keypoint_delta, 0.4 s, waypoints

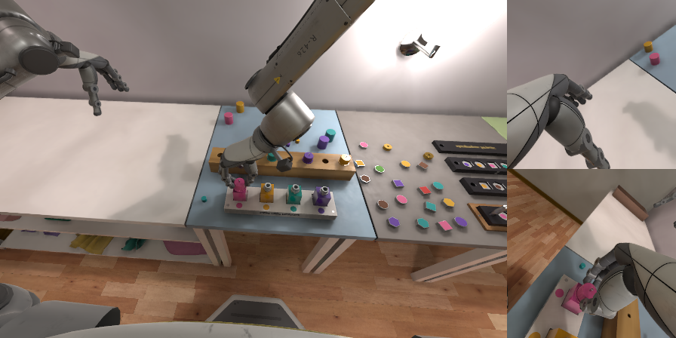R -38 444 323, 0 100 0, -100 0 10, 23, tips 15 30 135, 26 70 136, 7 69 136, -11 43 71. L -395 303 508, 0 100 0, -7 0 -100, 104, tips 9 10 133, 25 -112 135, 6 -113 135, -11 -113 131. Base. Camera 538, 0 77 64, 100 0 0

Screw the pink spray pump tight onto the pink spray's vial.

R497502499484500495520501506t502523492i497489496m499491495r500500497 L500500500499501500499500500 B500500500
